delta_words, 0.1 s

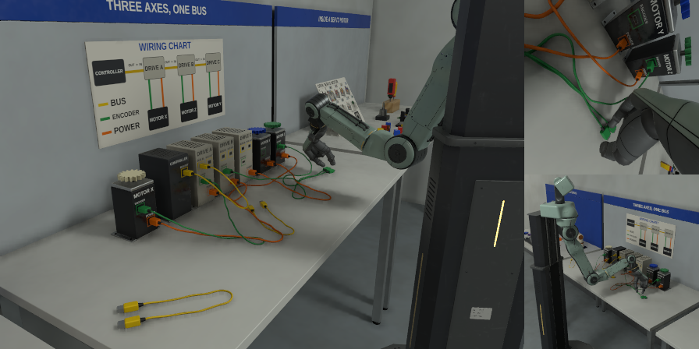R 246 472 1516, 60 79 11, -59 35 73, 18, tips 20 30 149, 20 82 150, 8 52 89, -13 48 79. Base. Camera 521, 0 32 95, 100 0 0

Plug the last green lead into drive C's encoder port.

R right 1 down 13 near 3 tipnear 2 cw 1 tipright 1 close 1t500499500i500500500m500500500r500500499 B500500500
